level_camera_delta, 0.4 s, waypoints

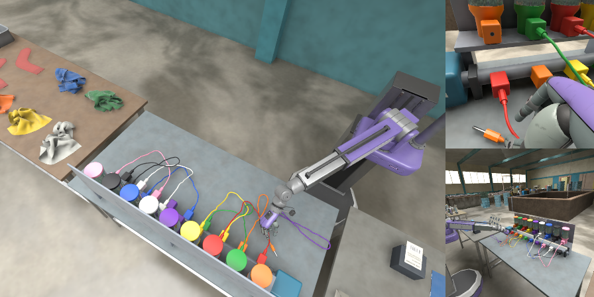R 312 1234 325, 28 82 -49, -91 7 -41, 8, tips 15 29 122, 15 66 123, 6 37 87, -9 31 78, -18 32 70. Base. Camera 1309, 5 83 56, 100 -6 0

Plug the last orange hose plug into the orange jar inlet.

R511502482502505501499t500500500i500500500m500500500r500500500l500501501 B500500500
